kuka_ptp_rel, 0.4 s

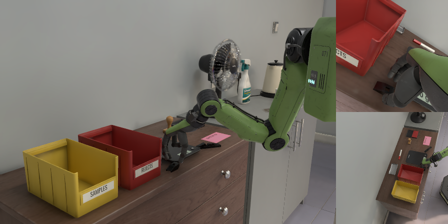R joints -1 23 128 -98 52, 435 -286 45, 6 10 -99, 72 -69 -2, 36, tips 15 22 124, 24 73 125, 6 72 125, -10 40 66. Torso joints 678. Camera 589 785 484, -12 -96 -25, -99 12 1

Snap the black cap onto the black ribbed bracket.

PTP_REL {A1 -1.42, A2 -0.56, A3 -3.14, A4 4.11, A5 0.37}
